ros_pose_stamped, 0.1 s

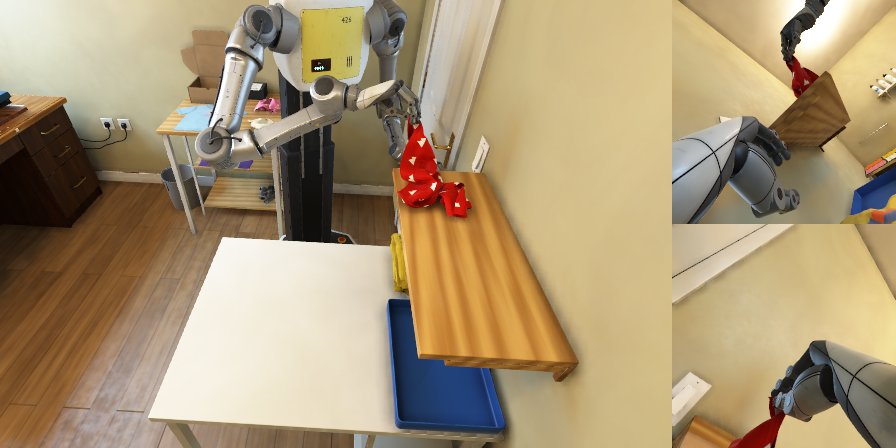R 567 18 1317, 57 59 -57, 35 46 82, 0, tips 18 45 134, 25 54 136, 6 51 136, -11 47 129. L 526 197 1007, 89 -23 -40, -39 11 -92, 42, tips 14 -22 134, 25 -80 135, 7 -80 136, -11 -81 131. Base. Camera 1244 -554 1697, -67 35 -65, 44 90 4
right_pose: {position: {x: 0.5666, y: 0.0180, z: 1.3172}, orientation: {x: 0.305, y: 0.832, z: 0.422, w: 0.190}}
right_gripper: {position: 0.0000}
right_thumb: {thumb_x: 0.0177, thumb_y: 0.0453, thumb_z: 0.1339}
right_index: {index_x: 0.0255, index_y: 0.0537, index_z: 0.1356}
right_middle: {middle_x: 0.0057, middle_y: 0.0513, middle_z: 0.1356}
right_ring: {ring_x: -0.0112, ring_y: 0.0467, ring_z: 0.1288}
left_pose: {position: {x: 0.5261, y: 0.1967, z: 1.0069}, orientation: {x: -0.510, y: 0.665, z: -0.431, w: 0.335}}
left_gripper: {position: 0.0423}
left_thumb: {thumb_x: 0.0138, thumb_y: -0.0215, thumb_z: 0.1340}
left_index: {index_x: 0.0249, index_y: -0.0797, index_z: 0.1355}
left_middle: {middle_x: 0.0066, middle_y: -0.0803, middle_z: 0.1356}
left_ring: {ring_x: -0.0113, ring_y: -0.0805, ring_z: 0.1311}
base: {forward: 0.0000, left: 0.0000, turn_left: 0.000}

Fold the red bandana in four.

right_pose: {position: {x: 0.5739, y: 0.0144, z: 1.3292}, orientation: {x: 0.328, y: 0.826, z: 0.424, w: 0.172}}
right_thumb: {thumb_x: 0.0226, thumb_y: 0.0829, thumb_z: 0.1120}
right_index: {index_x: 0.0182, index_y: 0.0290, index_z: 0.1227}
right_middle: {middle_x: 0.0051, middle_y: 0.0384, middle_z: 0.1278}
right_ring: {ring_x: -0.0112, ring_y: 0.0466, ring_z: 0.1287}
left_pose: {position: {x: 0.5258, y: 0.1966, z: 1.0070}, orientation: {x: -0.510, y: 0.665, z: -0.432, w: 0.335}}
left_thumb: {thumb_x: 0.0135, thumb_y: -0.0211, thumb_z: 0.1345}
left_index: {index_x: 0.0244, index_y: -0.0800, index_z: 0.1356}
